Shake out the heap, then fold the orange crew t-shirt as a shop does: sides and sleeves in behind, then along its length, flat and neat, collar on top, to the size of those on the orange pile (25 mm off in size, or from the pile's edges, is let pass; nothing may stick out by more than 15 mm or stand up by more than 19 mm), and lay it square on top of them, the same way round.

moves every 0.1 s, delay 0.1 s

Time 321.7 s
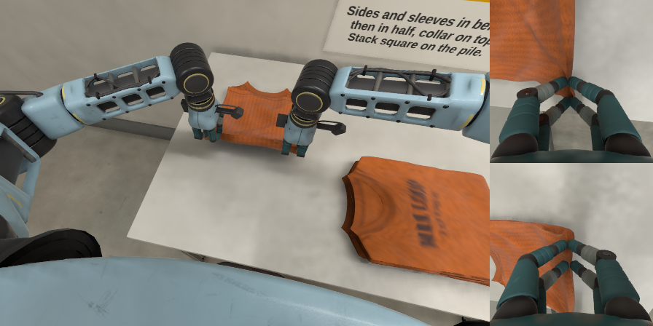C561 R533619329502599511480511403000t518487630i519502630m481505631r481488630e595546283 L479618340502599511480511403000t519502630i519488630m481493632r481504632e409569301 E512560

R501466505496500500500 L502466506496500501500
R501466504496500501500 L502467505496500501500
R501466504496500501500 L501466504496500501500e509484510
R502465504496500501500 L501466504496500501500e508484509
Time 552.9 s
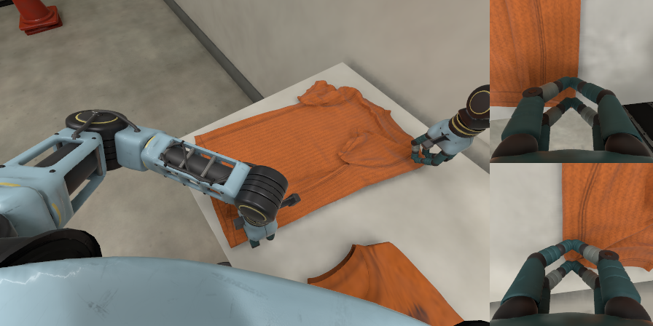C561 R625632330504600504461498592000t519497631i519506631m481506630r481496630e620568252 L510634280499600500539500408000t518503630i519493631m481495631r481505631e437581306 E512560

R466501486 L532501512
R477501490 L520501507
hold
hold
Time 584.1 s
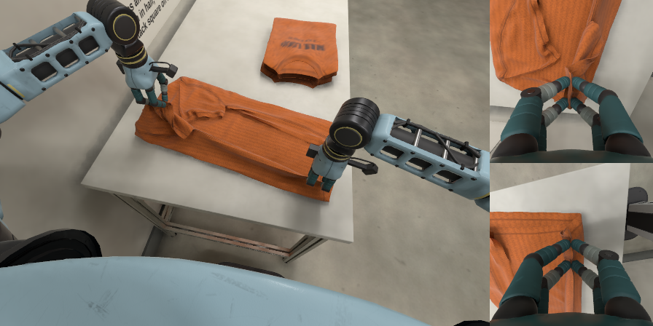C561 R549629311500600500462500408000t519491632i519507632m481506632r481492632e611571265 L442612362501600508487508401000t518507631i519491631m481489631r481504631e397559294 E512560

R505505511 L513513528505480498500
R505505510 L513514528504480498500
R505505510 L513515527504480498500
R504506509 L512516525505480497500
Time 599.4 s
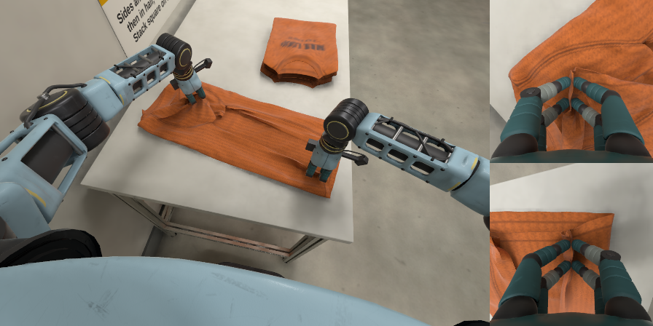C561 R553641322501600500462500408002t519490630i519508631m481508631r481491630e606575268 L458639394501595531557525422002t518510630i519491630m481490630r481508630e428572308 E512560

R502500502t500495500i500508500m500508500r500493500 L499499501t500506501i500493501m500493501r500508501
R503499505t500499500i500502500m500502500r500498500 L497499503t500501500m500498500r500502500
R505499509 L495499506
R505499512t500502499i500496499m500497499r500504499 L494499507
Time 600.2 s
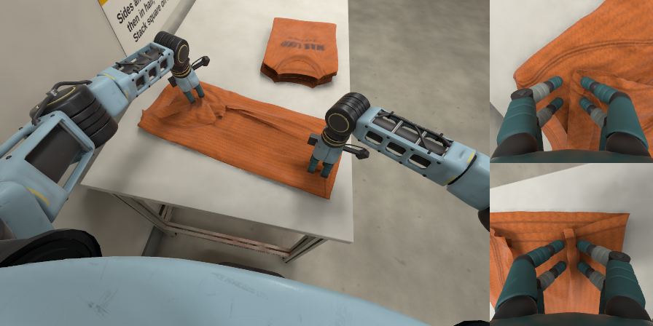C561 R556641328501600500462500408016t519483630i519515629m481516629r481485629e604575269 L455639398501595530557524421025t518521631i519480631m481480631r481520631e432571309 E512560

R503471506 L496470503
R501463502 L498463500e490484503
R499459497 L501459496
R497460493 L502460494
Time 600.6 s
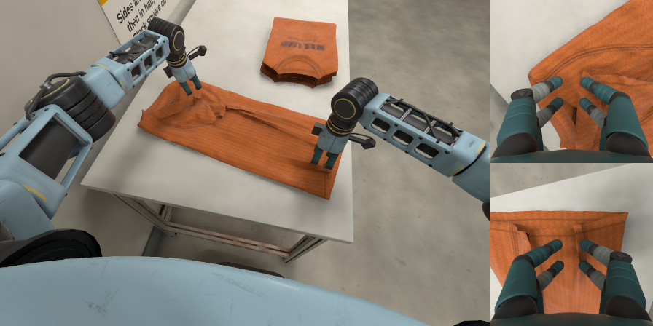C561 R557633330501600500462500408024t519480631i519520631m481520631r481480631e604572271 L454631400501595531557525421025t518521631i519480631m481480631r481520631e431568310 E512560

R497469490 L504468492
R497479490 L504478492
R498489492 L503488494
hold
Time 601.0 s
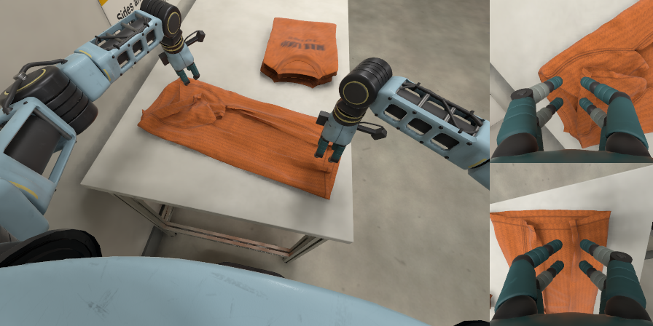C561 R556622328501600500462501408024t519480631i519520631m481520631r481480631e607568271 L455620399501595531557525422025t518521631i519480631m481480631r481520631e426564310 E512560

hold
R500499499 L500499498
hold
hold
hold
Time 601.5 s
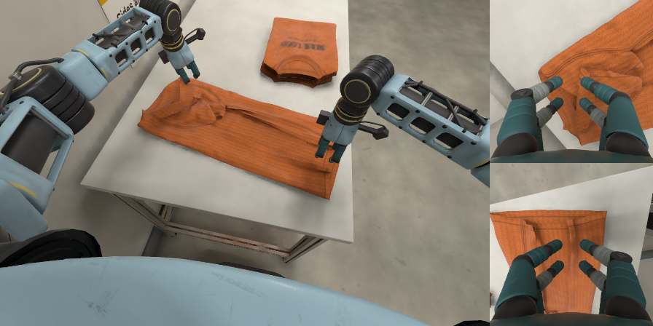C561 R555621327501600500462500408024t519480631i519520631m481520631r481480631e607568270 L456618398501595531557525422025t518521631i519480631m481480631r481520631e425563310 E512560

R502512499t500505500i500496500m500496500r500505500 L502504498500506502500t500496500i500505500m500505500r500496500
R505524499e501506496 L503508497500513503500
R507535498500500501500t500505500i500496500m500496500r500505500e501509495 L504512496499518505500t500496500i500506500r500496500
R507537498t500505500i500496500m500496500r500505500 L504513496499520505500t500496500i500506500m500505500r500496500
R505537498t500505500i500496500m500496500r500505500 L505514495499520505500t500496500i500505500m500505500r500496500
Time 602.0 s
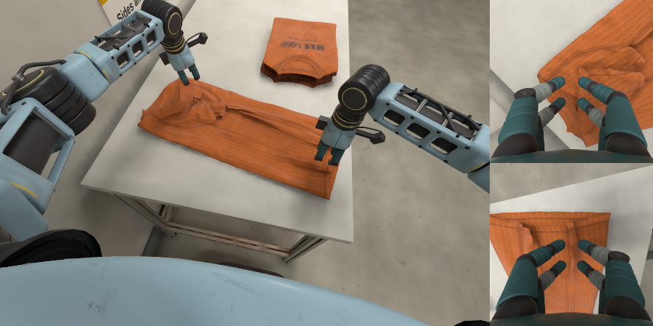C561 R557627327500600500462500408016t519484631i519517631m481516631r481484631e607569270 L456621398502595530547526416016t518517631i519484631m481484631r481517631e425564310 E512560

R503535498t500505500i500496500m500496500r500505500 L505514495499520505500t500496500i500506500m500505500r500496500
R501531498501500500500t500505500i500496500m500496500r500505500 L505514495499520505500t500496500i500506500m500505500r500496500
R501525499t500505500i500496500m500496500r500505500 L504513496499520505500t500496500i500506500m500505500r500496500
R500516499t500505500i500496500m500496500r500505500 L504513495499520505500t500496500i500505500m500505500r500496500
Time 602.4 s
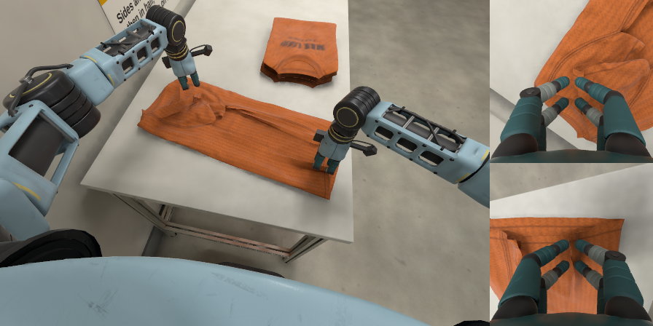C561 R558639327500600499462499408006t519490631i519512631m481512631r481490631e606573268 L458625396503596528525527407005t518512631i519491631m481489631r481513631e427566310 E512560

R500509499t500505500i500496500m500496500r500505500 L504513495499520506500t500496500m500505500r500496500
Rt500505500i500496500m500496500r500505500 L504514495499520506500t500496500m500504500r500496500
R500499499t500505500i500495500m500495500r500506500 L504515496499519505500t500495500r500496500
R500487499i500495500m500494500r500507499 L503520497500513503500t500498500i500502499m500501500r500497500
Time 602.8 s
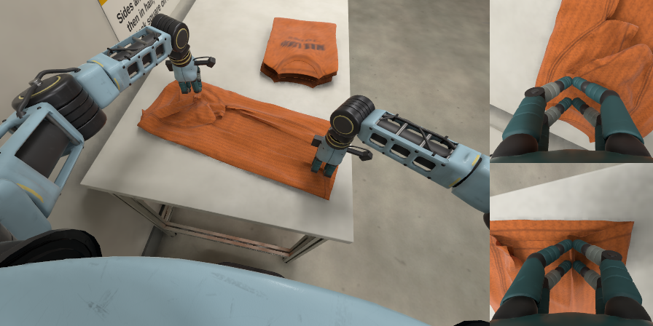C561 R558643327500600500462500408000t519495632i519509631m481510631r481493632e605575268 L459630395503596526501526404000t518508631i519494632m481494631r481509631e429567310 E512560

R499474497t500504499i500494499m500493499r500503498 L501526498500507502500t500494497i500511495m500510496r500491496
R497469486i500492499m500497499r500503498 L501527498t500487493i500521488m500521489r500481490
R496473474i500491499 L500523498t500481489i500530480m500530481r500472482
R495484465t500510495i500486493m500485493r500517492 L500515497t500480488i500531478m500530479r500470480
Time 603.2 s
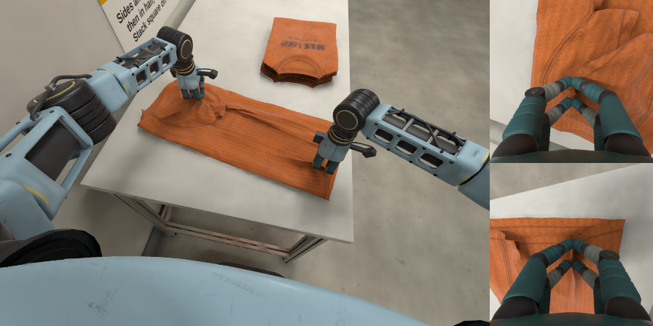C561 R558637326500600500462500408000t519496632i519509633m481508633r481492633e607573267 L460638395503597525489526404000t518506631i519495631m481496631r481507631e432570310 E512560

R494493461t500518489i500475484m500474485r500528484 L500508498i500532478
R493499460t500524485i500467476m500465477r500536476
R494503462 L500499499
R495513472m500466477 L500486498
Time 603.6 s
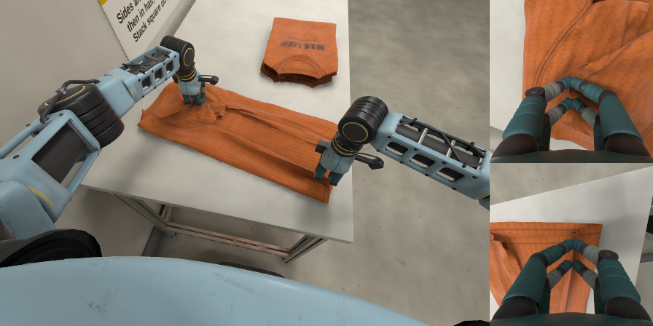C561 R556633315500600501462501408000t519498631i519507632m481508632r481493633e612572262 L460642395503597526489526404000t518505630i519495631m481497631r481506631e434571310 E512560

R498523484 L501473496e487488502
R499528493 L508468486498503500500
R500525497 L516473474495506501500
R500517498 L523484464493509502500
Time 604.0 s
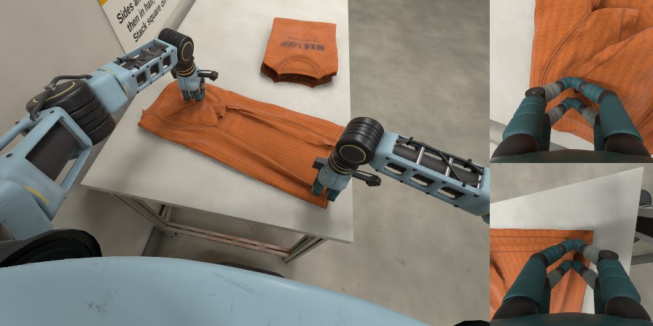C561 R555639308500600500462500408000t519498631i519507632m481508632r481493633e613574259 L461636394503597526488526404000t518505630i519495631m481497631r481506631e430569310 E512560

R500509499 L525492460492510502500
R500505499 L526498459491510502500
R500502500 L525503461491510502500i500531479
R500489500 L518513472493507502500
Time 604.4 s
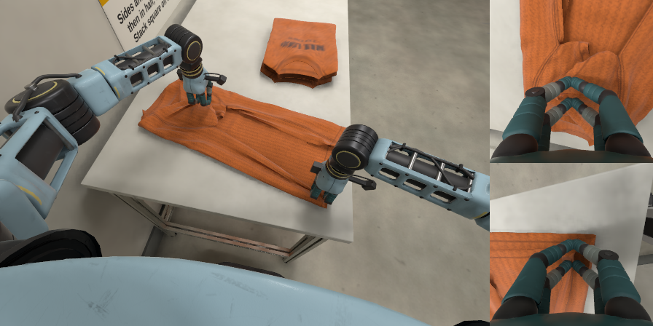C561 R555643308500600500462500408000t519498631i519507632m481508632r481493633e613576259 L469632383503598518478518404000t518505630i519495631m481497631r481506631e425569309 E512560

R498476500 L510523484
R488469505 L504526493
R476472509 L501524497
R466483513 L500516498
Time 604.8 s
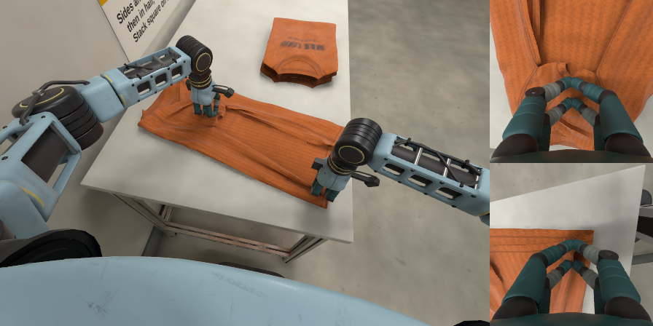C561 R554638308500600500462500408000t519498631i519507632m481508632r481493633e613574260 L473638375502599512472512405000t518505630i519495631m481497631r481506631e426571308 E512560

R462493515e472503530 L499509499i500532478
R461499515
R463502514 L500499499
R474512509 L500485498
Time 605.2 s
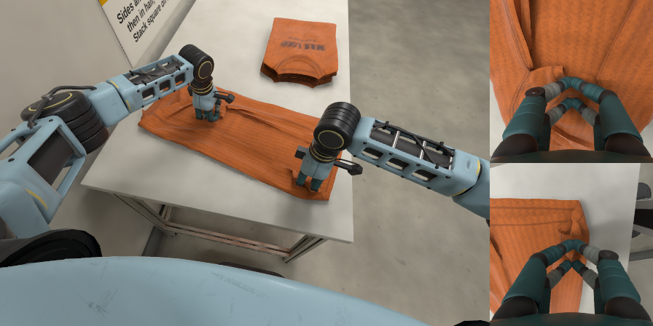C561 R542634313500600500462500408000t519498631i519507632m481508632r481493633e605574269 L473643375502599512472512405000t518505630i519495631m481497631r481506631e427573308 E512560

R486522505 L498472498
R495527501 L485468498500501500500
R500525499 L472472499499502500500e478486497
R500518499 L460483499498503500500
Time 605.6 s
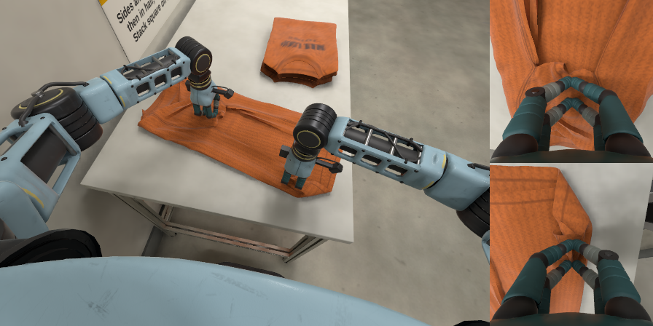C561 R535639316500600500462500408000t519498631i519507632m481508632r481493633e598577272 L472636375502599512471512405000t518505630i519495631m481497631r481506631e425571307 E512560

R500510499 L458492499498503500500
L469497499i500531479
Ri500468478
R501506499
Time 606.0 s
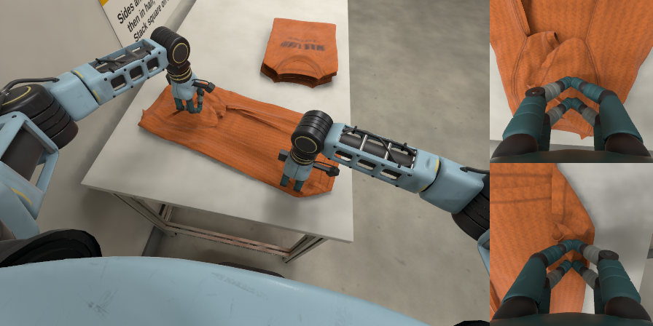C561 R536643316500600500462500408000t519497631i519507632m481508632r481493633e598579273 L460632375503599511469511406000t518505630i519495631m481497631r481506631e417568306 E512560

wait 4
L501500500
hold
hold
L500500500
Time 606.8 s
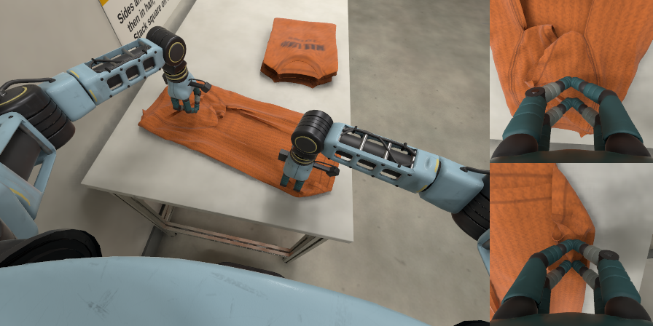C561 R536643316500600500462500408000t519498631i519507632m481508632r481493633e598579273 L458632375503599510468511406000t518505630i519495631m481497631r481506631e416568306 E512560

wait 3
L486500499499501500500
R500503499 L472500499499502500500
R500491499 L459501499499503500500
R498477500 L455501499499503501500
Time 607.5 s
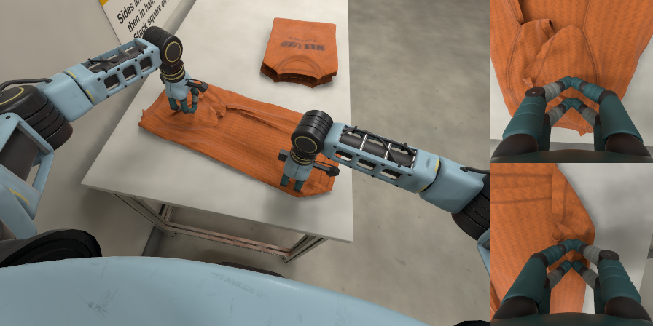C561 R535643316500600500462500408000t519498631i519507632m481508632r481493633e598579273 L455632375503600509468510406000t518505630i519495631m481497631r481506631e414568305 E512560

R488471504 L455500499499503501500
R475472508 L455499498498503501500
R466483512 L455500498498503500500
R461492514 L457503498498503500500
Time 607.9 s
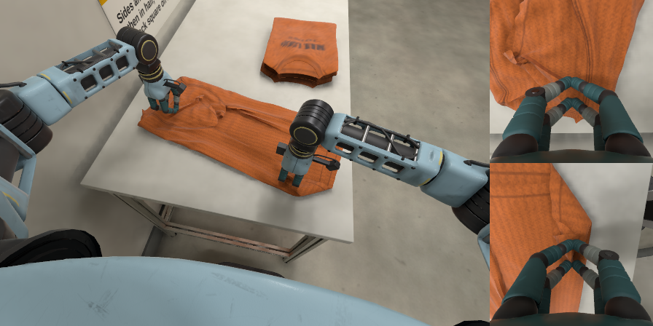C561 R532635317500600500462500408000t519498631i519507632m481508632r481494633e596576275 L440632375503600508464509407000t518505630i519495631m481497631r481506631e408567300 E512560

R461499515 L470512499
R463503513 L484522499
R474513509 L495527499e508508503
R486523504 L500525498e508507503
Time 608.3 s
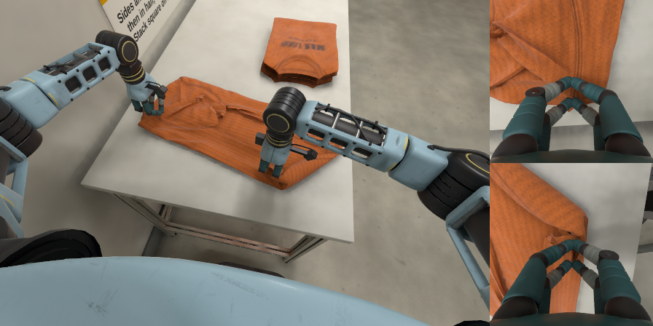C561 R520634322500600499462500408000t519498631i519507632m481508632r481494633e585576281 L429636375504600506462507408000t518505630i519495631m481497631r481506631e406567298 E512560

R496527501 L501517498i500532478
R500525499 L501509498
R501517499 L501503499
R501511498 L500498499
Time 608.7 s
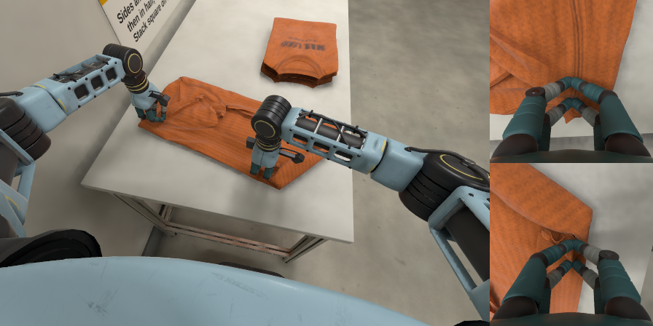C561 R516641323500600500462500408000t519498631i519507632m481508632r481494633e580579281 L428643374503600506462507408000t518505630i519495631m481497631r481506631e407569299 E512560

L501485499
R501504499 L500471498
R501491499 L494467490499500501500
R499477499 L486473479496500502500
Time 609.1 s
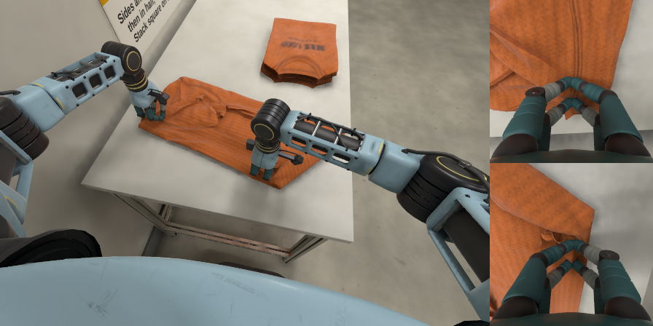C561 R516643324501600500462500408000t519498631i519508632m481508632r481494633e579580282 L428640375503600506462507408000t518505630i519495631m481497631r481506631e406568299 E512560

R488471503 L480484471495500502500
R475473508 L479495469494500502500
R464483512 L484511477i500531479
R460492514 L491524487
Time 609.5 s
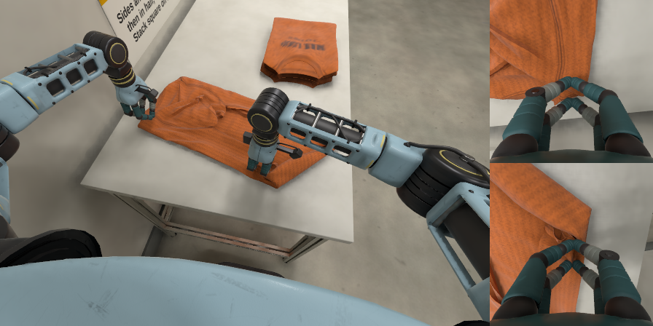C561 R512635325500600500462500408000t519498631i519508632m481508632r481494633e577577283 L423633367501600503462503408000t518505630i519495631m481497631r481506631e399564294 E512560

R459498515 L498530495
R462502514 L501527498
R473512509 L501518498i500532478
R485523504 L500510498
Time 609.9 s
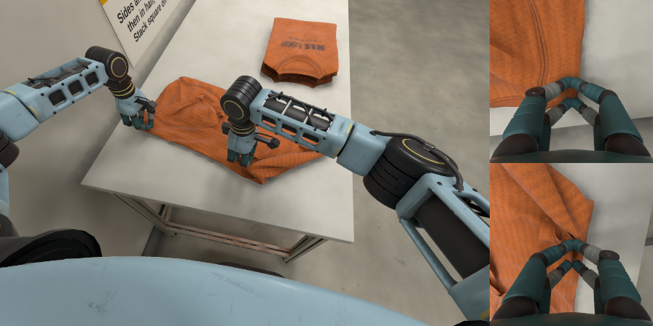C561 R499634330500600499462499408000t519498631i519508632m481508632r481494633e562575286 L421641364501600500462500408000t518505630i519495631m481497631r481506631e399567293 E512560

R495528500
R500525500 L501499499
R501518500 L501484499
R501511499 L503469498e494487500
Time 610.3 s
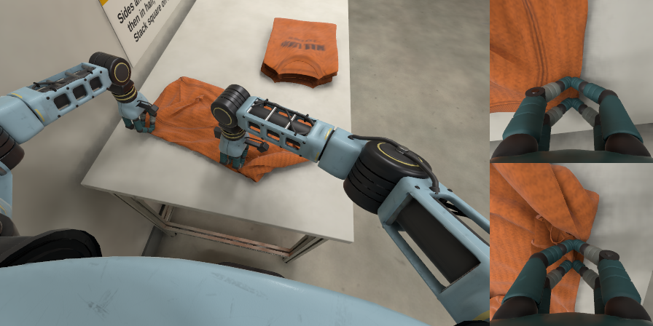C561 R495641331500600500462500408000t519498631i519508632m481508632r481494633e556577285 L421644364501600500462500408000t518505630i519495631m481497631r481506631e400568293 E512560

L512465494
R502505498 L522471489
R502492499 L530484486
R503477499e510490506 L534493485
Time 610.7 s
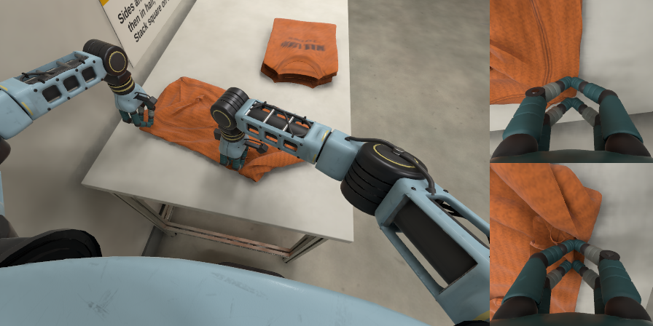C561 R495642332501600500462500408000t519499630i519508632m481508632r481494633e555577286 L424634363500600500462501408000t518505630i519495631m481497631r481506631e397564293 E512560

R509462497 L535498483i500531479
R516453495 L533502483
R522454492 L524512487
R524460492 L514524492
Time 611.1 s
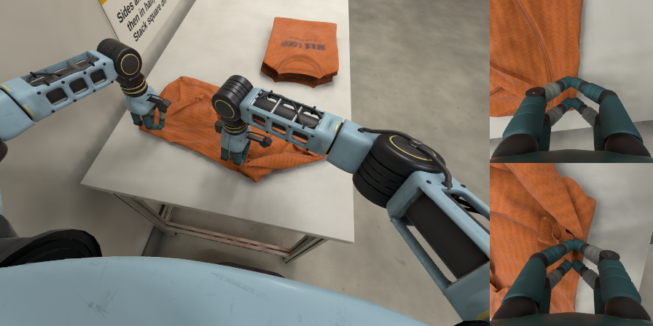C561 R497632331500600500462500408000t519499631i519508632m481508632r481494632e561573287 L435633357500600500462500408000t518505630i519495631m481497631r481506631e397564291 E512560

R525466492 L505530497
R526470493 L501528499
R533478489 L500520499
R538486486 Li500532478
